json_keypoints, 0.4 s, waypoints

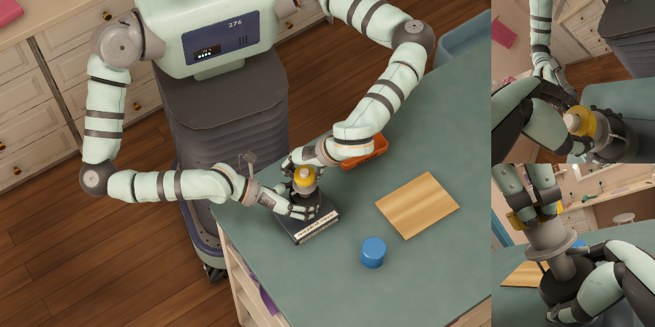R 479 58 94, -15 89 -43, 99 17 0, 63, tips 13 4 104, 19 78 105, 5 80 105. L 477 59 192, 0 0 -100, 51 86 0, 40, tips 10 -14 104, 18 -65 105, 3 -67 105. Camera 1239 -251 1565, -52 12 -85, 34 94 -7
{"right": {"points": [497.4, -48.6, 145.5, 438.0, 51.4, 94.5, 519.6, 65.5, 94.3], "thumb": [12.9, 3.7, 104.4], "index": [18.8, 78.1, 105.1], "middle": [4.6, 80.0, 105.2]}, "left": {"points": [476.2, 58.2, 312.4, 491.9, 84.1, 192.5, 461.3, 33.1, 192.3], "thumb": [10.3, -14.0, 104.2], "index": [17.6, -65.4, 105.3], "middle": [2.8, -66.8, 105.1]}}

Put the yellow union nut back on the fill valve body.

{"right": {"points": [493.8, -47.1, 145.8, 441.4, 54.0, 94.9, 508.5, 65.8, 94.8], "thumb": [17.8, 53.5, 89.4], "index": [16.8, 41.8, 99.3], "middle": [4.2, 56.8, 102.2]}, "left": {"points": [475.2, 60.7, 310.8, 498.2, 83.2, 190.8, 452.6, 38.4, 190.8], "thumb": [10.8, -12.3, 103.6], "index": [17.6, -69.2, 105.4], "middle": [2.7, -71.1, 105.2]}}
